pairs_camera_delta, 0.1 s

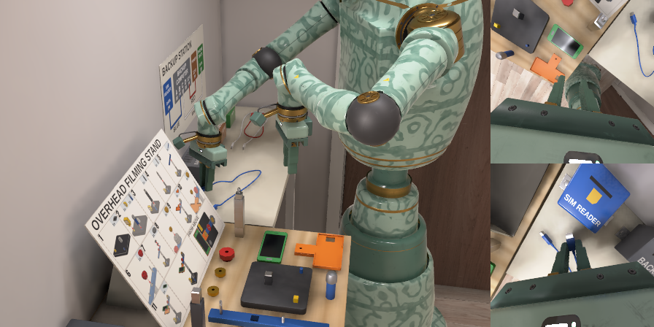R -107 59 1585, -8 92 39, -62 -35 70, 14. L 105 3 1351, 1 88 47, -19 -46 87, 28. Base. Camera 846, -1 -88 -47

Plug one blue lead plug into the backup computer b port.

R: position x=+8 y=-14 z=+16 rotation rx=+0.3 ry=+14.8 rz=+7.3 grip=-9 | L: position x=+0 y=+0 z=+0 | base forward=+0 left=+0 turn_left=+0.0
